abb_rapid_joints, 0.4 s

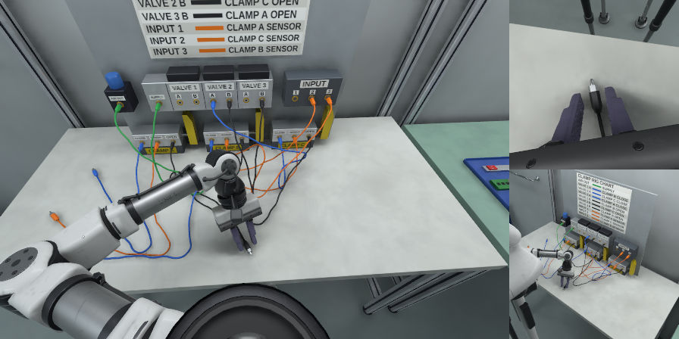R joints -71 79 97 127 -107 -96 99, 511 -2 26, -46 -20 -87, -39 92 -1, 28. Torso joints 662. Base. Head -4 48. Camera 249 -5 602, 67 -5 -74, -7 -100 0
MoveAbsJ [-71.5,79.4,97.1,127.5,-106.9,-95.6,98.9], vmax, fine, tool0;
g_MoveTo 28.4;
Set_torso [662.2];
Set_base [0.0,0.0,0.0];
Set_head [-4.0,48.0];

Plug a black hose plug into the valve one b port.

MoveAbsJ [-71.8,78.7,98.7,127.7,-105.4,-94.8,99.2], vmax, fine, tool0;
g_MoveTo 0.4;
Set_base [0.0,-0.1,0.0];
